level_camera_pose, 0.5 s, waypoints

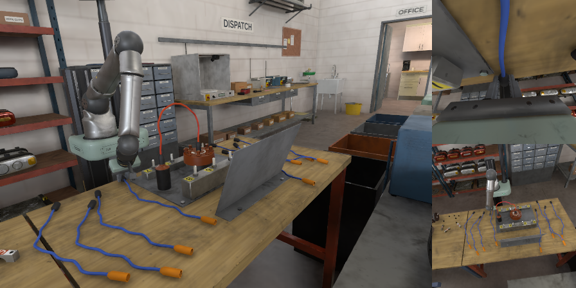R -413 423 978, -38 79 49, -78 0 -62, 21. Base. Camera 444, -1 29 96, 100 5 0
R397606495462579549422500438021 B500500500

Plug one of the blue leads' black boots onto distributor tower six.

R410560477450580533421474444000
